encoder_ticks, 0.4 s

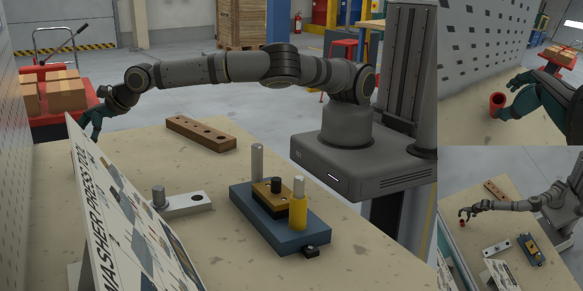R joints -20 70 -68 60 66 34 42, 724 -145 77, 50 21 -84, 40 -92 0, 50, tips 13 8 105, 20 71 106, 5 71 105. Torso joints 534. Base. Camera 754 853 442, -33 -86 -38, -93 37 -3
1817,2844,1273,2733,2796,2438,2520,50,13,8,105,20,71,106,5,71,105,534,0,0,2048

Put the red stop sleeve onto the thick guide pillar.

1845,2899,1271,2663,2798,2442,2569,42,13,10,105,20,69,106,5,68,105,533,0,0,2048
